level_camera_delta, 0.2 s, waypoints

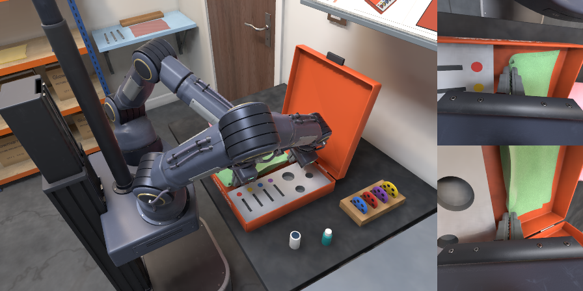R 170 698 722, -13 88 46, -41 -47 78, 2. L -17 698 635, -19 96 21, -40 -27 88, 2. Base. Camera 725, -7 65 76, 99 10 0

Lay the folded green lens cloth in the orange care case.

R500500500500500500516 L500501500500500500516 B500500500
